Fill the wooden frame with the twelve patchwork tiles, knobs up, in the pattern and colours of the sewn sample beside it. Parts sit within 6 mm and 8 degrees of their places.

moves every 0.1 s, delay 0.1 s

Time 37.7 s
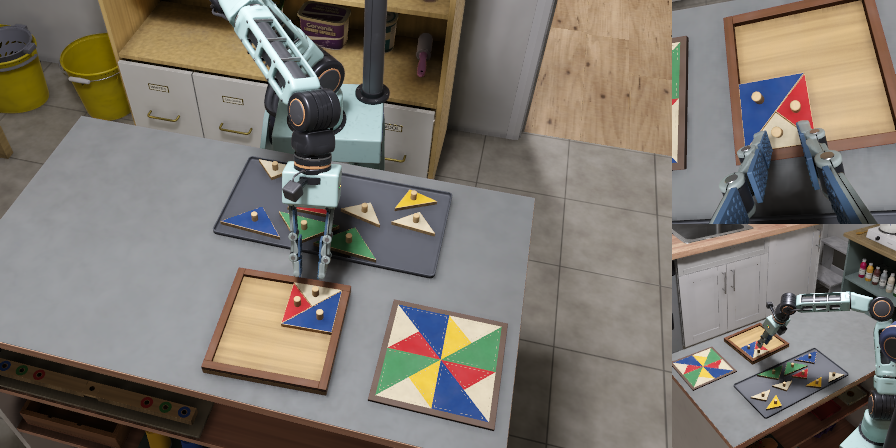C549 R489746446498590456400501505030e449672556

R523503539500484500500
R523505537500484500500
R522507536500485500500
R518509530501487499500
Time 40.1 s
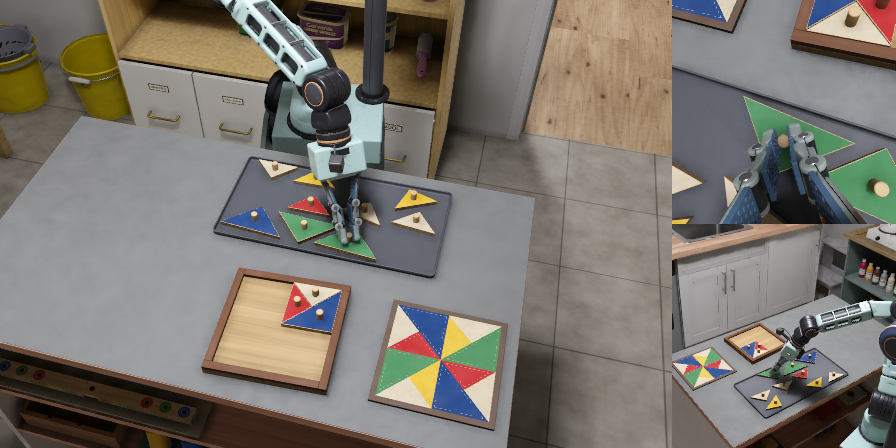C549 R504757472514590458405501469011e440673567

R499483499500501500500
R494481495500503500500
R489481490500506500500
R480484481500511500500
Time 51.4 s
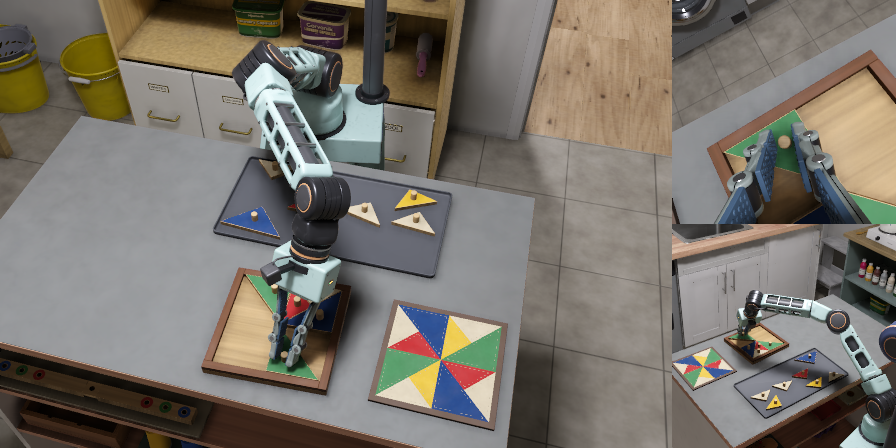C549 R478754404477588458413500549026e466696516

R507485510500496500500
R514485520500492500500
R522487530500486500500
R528492536501483500500
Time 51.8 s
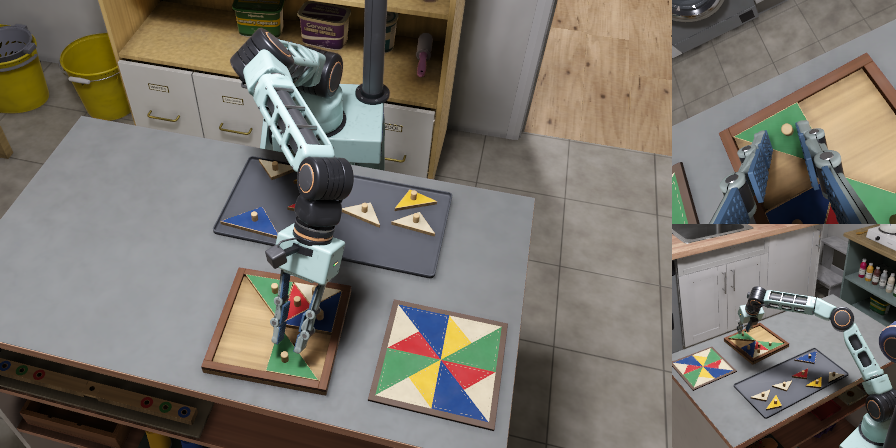C549 R481748408480588456409500542030e464691521

R531497541501482499500
R532499542501481499500e484480532
R532500543502481500500e485484529
R533501543502481500500e488487527
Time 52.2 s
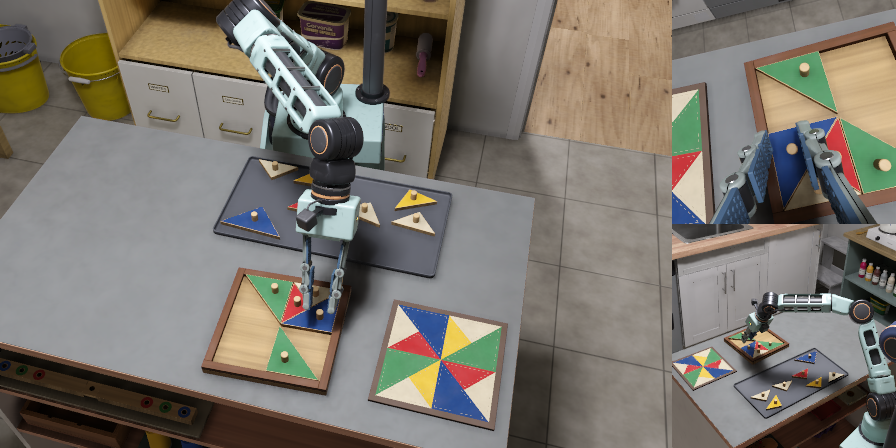C549 R494746426492588452401500517029e457680536

R533500543502480500500
R533500543502480499500
R533500542502480499500
R533500542501480500500
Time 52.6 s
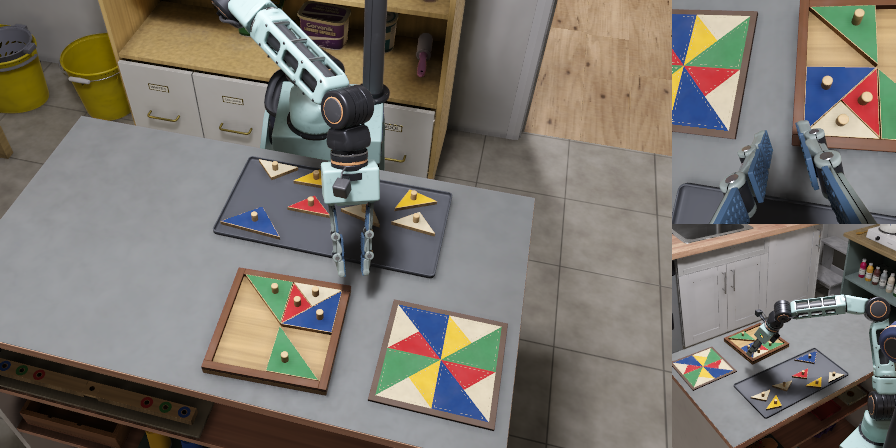C549 R508746445506588453401500487030e452674548

R533500542501481500500
R533500542502481499500
R533501543502480499500
R532504541502481500500
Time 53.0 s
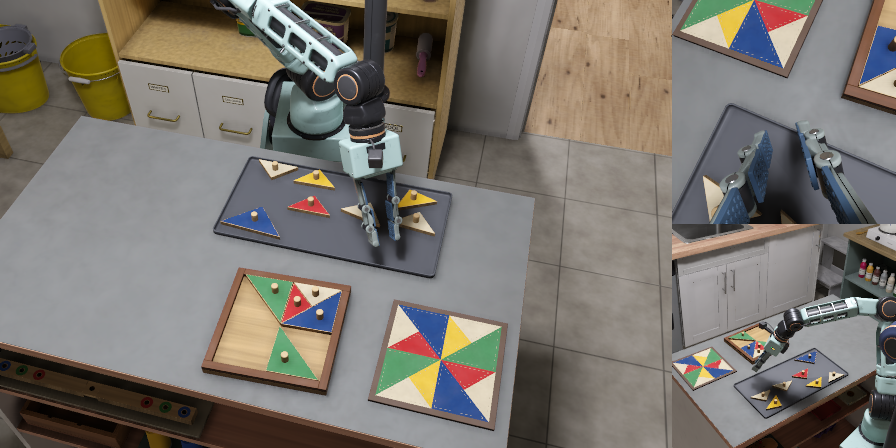C549 R522746464518589458409499459030e448673555

R531506538501482500500
R526509532501485500500
R517509523501489500500
R511508513501493499500
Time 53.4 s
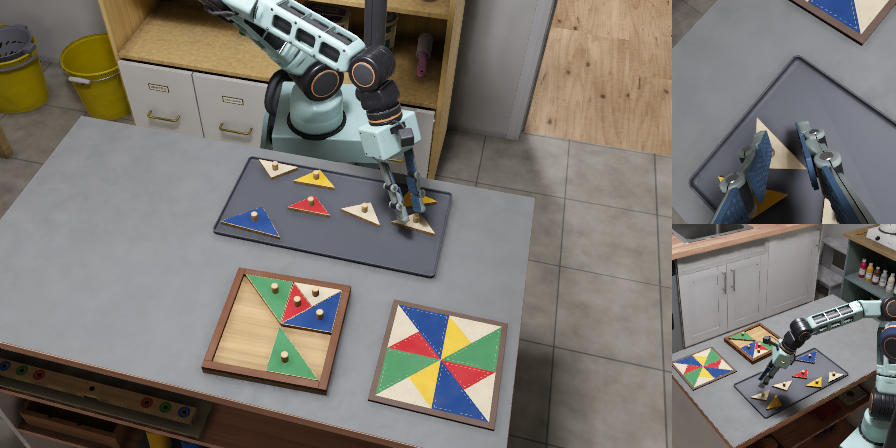C549 R535749481528589464422499437029e444675555

R505506505501497499500
R502504501
hold
hold
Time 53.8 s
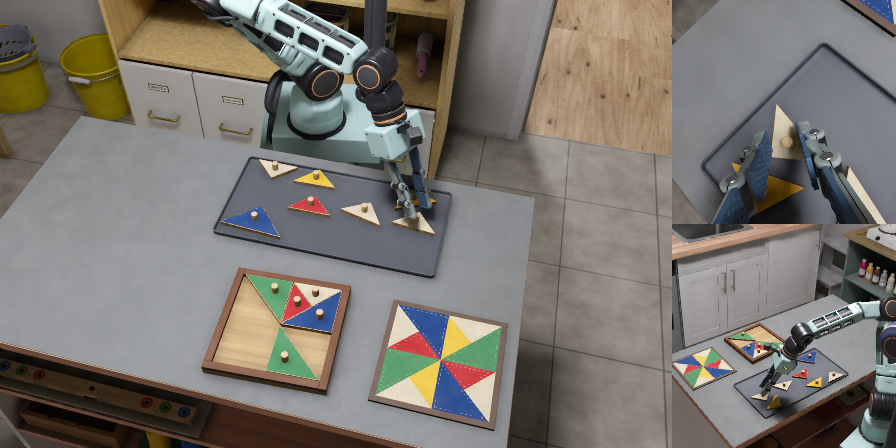C549 R538752484531589467427500432029e443676554

hold
R500507500
R500513500
R500513500
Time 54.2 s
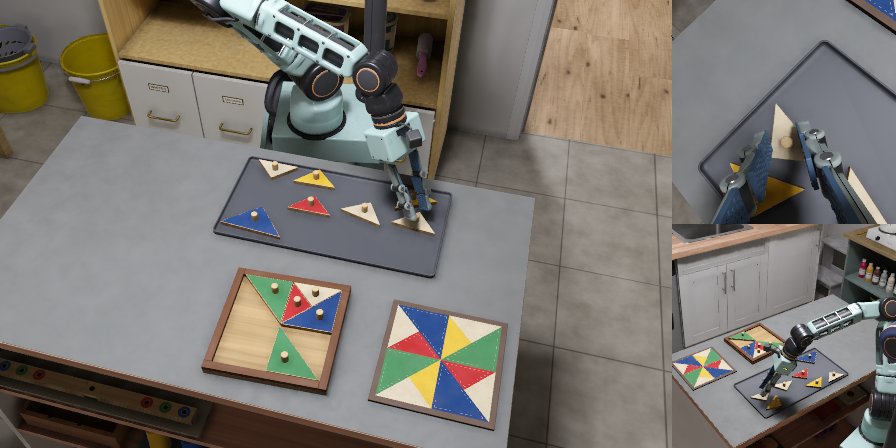C549 R538754484531589467427500432030e443676553

R500510500500500500471
R499507500
R500503500
R500501500
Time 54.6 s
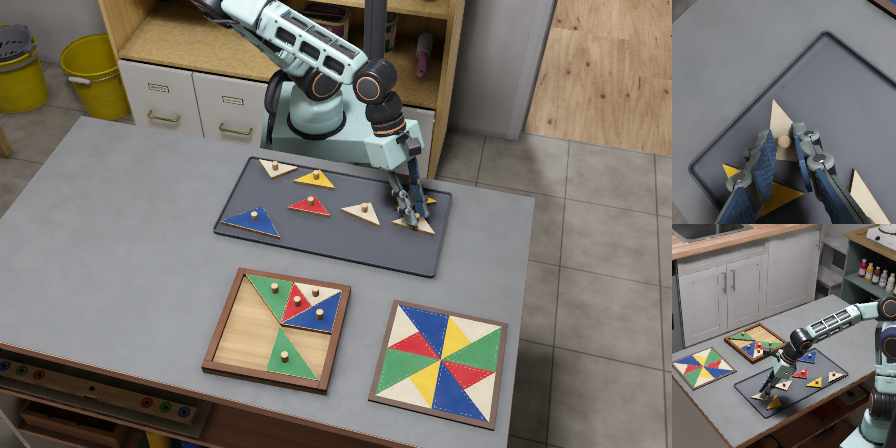C549 R538758484531589467427500432015e443677552

hold
hold
hold
hold
